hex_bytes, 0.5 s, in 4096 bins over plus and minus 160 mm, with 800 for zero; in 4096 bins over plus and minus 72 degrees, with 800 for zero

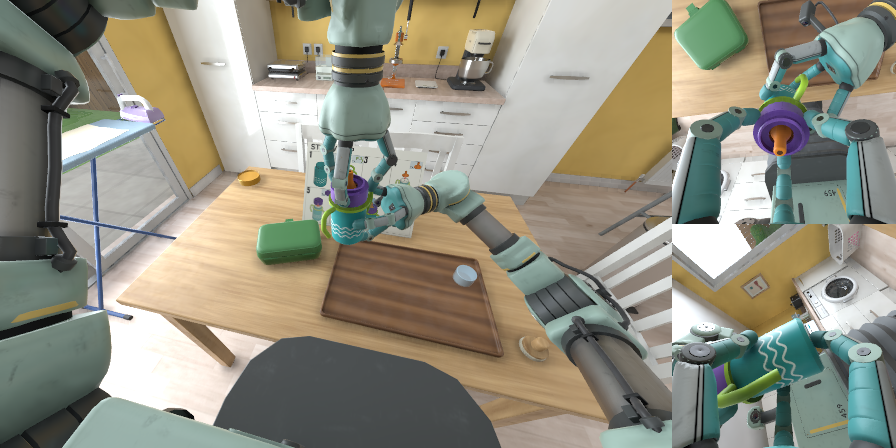R 28 286 313, -93 0 -38, 33 50 -80, 68, tips 0 -42 146, 35 20 146, -38 21 146. L 25 210 311, 0 100 0, 98 0 18, 55, tips 0 33 146, 33 -19 146, -31 -18 145. Base. Camera 609, 0 69 73, 100 0 0

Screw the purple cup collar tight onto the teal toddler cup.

79F8A27956EF76B80AA0D8008008008008008008008008007738AB804805806E34B7B80080080080080080080A7F77F3800800800
